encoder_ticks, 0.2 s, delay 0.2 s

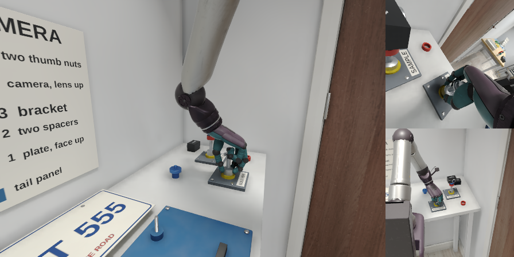R joints 4 53 -10 97 -26 56 146, 433 -180 35, 0 0 -100, -74 -67 0, 18, tips 12 28 124, 25 60 125, 3 61 125, -10 43 56, -22 42 51. Torso joints 771. Base. Camera 241 272 259, 56 -80 -22, -82 -58 1
2095,2656,1934,3153,1756,2682,3707,18,12,28,124,25,60,125,3,61,125,-10,43,56,-22,42,51,771,0,0,2048

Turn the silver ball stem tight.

2096,2658,1932,3148,1767,2691,3710,3,27,63,108,21,45,118,5,44,117,-10,43,56,-21,42,51,771,0,0,2048
